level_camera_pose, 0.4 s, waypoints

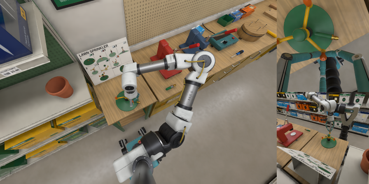R -48 780 284, 0 100 0, 85 0 -53, 12, tips 0 -11 199, 10 7 198, -12 7 199. Camera 906, 0 91 42, 100 0 0
R488695321500600500585500447012t500500500i500500500m500500500

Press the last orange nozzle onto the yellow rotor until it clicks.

R488700321497600503584504447000t500509497i488494495m515493494
